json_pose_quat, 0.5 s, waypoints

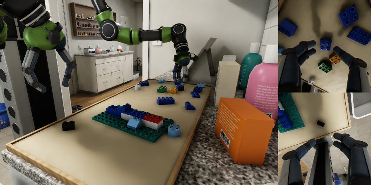R 397 -219 143, 0 0 -100, -25 -97 0, 43, tips 0 -31 145, 12 30 147, -12 29 147. L 587 321 54, -3 3 -100, 64 -76 -5, 43, tips 0 31 145, 12 -30 146, -12 -29 146. Base. Camera 793 -477 251, -46 84 -30, 88 48 0
{"right": {"position": [0.397, -0.219, 0.143], "rotation": [0.001, 0.992, -0.127, 0.002], "gripper": 0.043, "thumb": [0.000, -0.031, 0.145], "index": [0.012, 0.030, 0.147], "middle": [-0.012, 0.029, 0.147]}, "left": {"position": [0.587, 0.321, 0.054], "rotation": [0.021, -0.939, -0.342, 0.008], "gripper": 0.043, "thumb": [0.000, 0.031, 0.145], "index": [0.012, -0.030, 0.146], "middle": [-0.012, -0.029, 0.146]}, "base": [0.000, 0.000, 0.000]}

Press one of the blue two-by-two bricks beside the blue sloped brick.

{"right": {"gripper": 0.044, "thumb": [0.000, -0.031, 0.146], "middle": [-0.012, 0.030, 0.147]}, "left": {"position": [0.588, 0.320, 0.034], "rotation": [0.021, -0.939, -0.343, 0.007], "gripper": 0.027, "thumb": [0.000, 0.021, 0.143], "index": [0.012, -0.021, 0.145], "middle": [-0.012, -0.021, 0.145]}}
